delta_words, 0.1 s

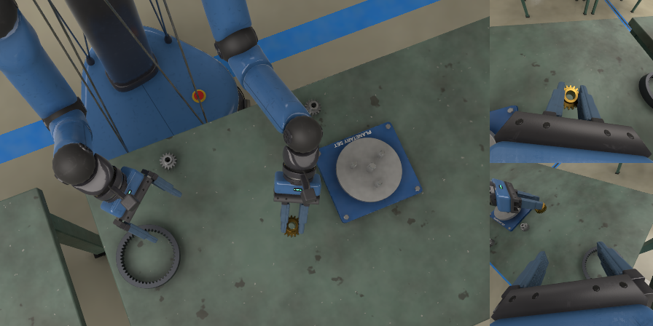R -160 1198 168, 63 71 -32, -45 0 -89, 94. L 116 1282 156, -5 67 -74, -100 0 7, 27. Base. Camera 1387, 1 97 23, 100 -1 0

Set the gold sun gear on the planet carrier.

R right 0 L right 45 up 6 away 33 ccw 5 close 27
